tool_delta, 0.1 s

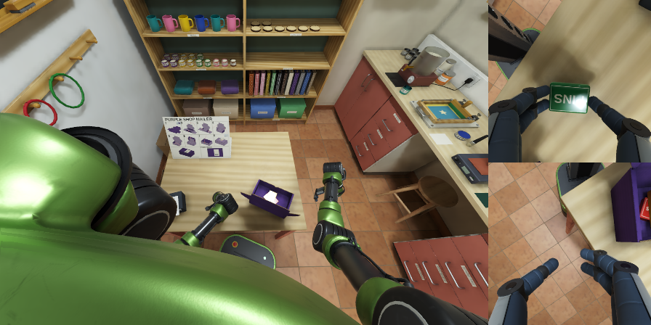R 435 898 277, -20 96 -19, -88 -8 47, 32, tips 0 -25 145, 12 24 147, -12 24 147. L -144 954 245, -14 98 -10, -55 0 84, 55, tips 0 36 145, 12 -37 147, -12 -37 147. Base. Camera 1812, 0 86 50, 100 0 0

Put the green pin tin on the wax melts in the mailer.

R500500500500500500499t500500500i500500500m500500500 L489508494497500504485t500489498i500509499m500509499 B500500500
